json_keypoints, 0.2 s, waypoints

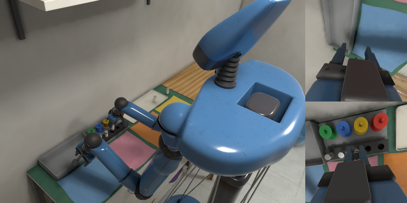R 636 -2 84, 37 -1 -93, 0 -100 1, 21. L 522 312 134, 45 0 -89, -89 0 -45, 60. Base. Camera -190 759 1113, 46 -66 -60, -79 -61 7
{"right": {"points": [590.9, -0.9, 195.6, 635.8, 19.0, 84.2, 635.8, -22.1, 84.4]}, "left": {"points": [468.1, 311.5, 241.1, 486.2, 311.6, 115.9, 557.7, 311.4, 151.8]}, "base": [0.0, 0.0, 0.000]}

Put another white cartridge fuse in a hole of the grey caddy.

{"right": {"points": [590.4, 3.3, 191.2, 635.4, 20.3, 79.8, 635.4, -14.8, 80.0]}, "left": {"points": [468.0, 311.5, 241.1, 486.1, 311.6, 115.9, 557.6, 311.4, 151.9]}, "base": [0.0, 0.1, 0.000]}
